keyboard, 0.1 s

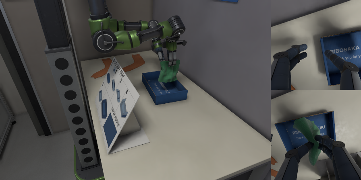R 189 418 941, 6 100 2, 13 1 -99, 0, tips 0 -6 145, 12 5 147, -12 6 147. L 171 492 1165, 30 95 7, -4 9 -100, 44, tips 0 31 146, 12 -30 147, -12 -30 147. Base. Camera 625, -2 53 85, 100 4 0

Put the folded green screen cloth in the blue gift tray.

B 0 17 0.1
